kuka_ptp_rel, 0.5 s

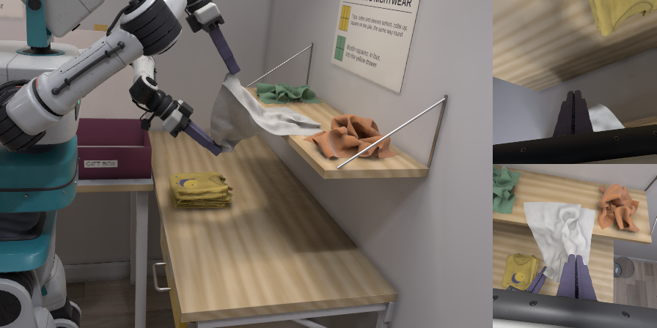R joints 128 13 -85 82 -86 97 -111, 512 -21 1294, 54 0 -84, 0 -100 0, 2. L joints 99 38 -104 132 -145 77 86, 508 79 1042, 78 -17 -60, 29 95 10, 2. Torso joints 395. Base. Camera 218 -1171 1504, 27 89 -36, 96 -26 9

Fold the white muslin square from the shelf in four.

R: PTP_REL {A1 -0.27, A2 4.05, A3 0.98, A4 5.36, A5 2.32, A6 1.47, A7 1.68}
R: GRIP(4.2)
L: PTP_REL {A1 9.70, A2 2.61, A3 3.49, A4 -0.20, A5 20.94, A6 0.00, A7 -18.57}
L: GRIP(4.6)
